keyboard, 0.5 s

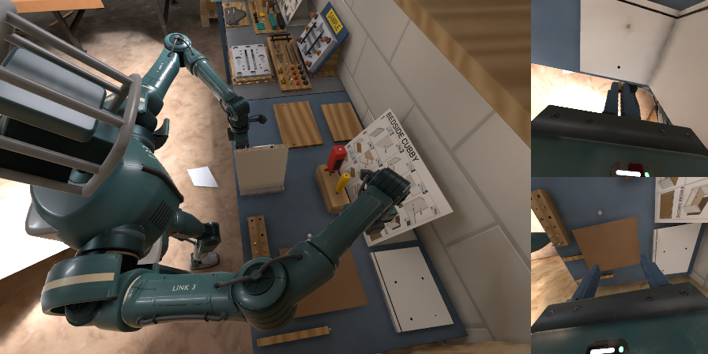R 240 618 227, 0 100 -4, 98 1 20, 70. L -83 756 601, 0 100 -1, 15 -1 -99, 6. Base. Camera 1712, 1 85 53, 100 -1 0

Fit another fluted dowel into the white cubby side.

L> f67 w1 x6
